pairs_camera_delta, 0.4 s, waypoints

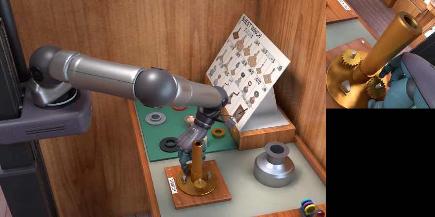R 98 188 1305, 8 87 49, -83 33 -45, 30, tips 15 16 124, 15 77 126, 6 44 74, -10 41 66, -21 40 59. Base. Camera 954, -3 -82 -57

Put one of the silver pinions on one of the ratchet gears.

position x=-13 y=-57 z=+19 rotation rx=-0.9 ry=-9.0 rz=-6.6 grip=-8 thumb thumb_x=+0 thumb_y=+5 thumb_z=+0 index index_x=+0 index_y=-5 index_z=+0 middle middle_x=-1 middle_y=+0 middle_z=+0 ring ring_x=+0 ring_y=+0 ring_z=+0 little little_x=+0 little_y=-1 little_z=+1 | base forward=+0 left=+0 turn_left=+0.0
